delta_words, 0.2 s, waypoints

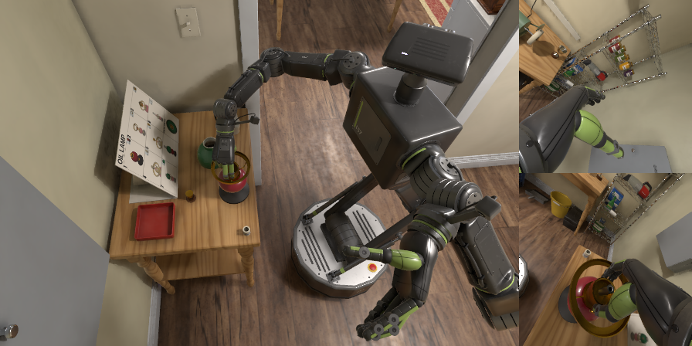R -120 1030 697, 0 100 1, -8 1 -100, 51, tips 16 15 124, 24 81 125, 6 81 125, -9 41 57, -21 41 52. L 140 516 128, -98 -3 -20, -17 -38 91, 96, tips 15 12 123, 21 -106 124, 4 -106 125, -13 -107 122, -28 -104 102. Base. Camera 1195, -1 84 55, 100 2 0

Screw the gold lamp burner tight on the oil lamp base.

R down 6 away 2 cw 20 close 15t501533491i498482497m500483496r499500499l500500500 L left 1 tipaway 0 B500500500
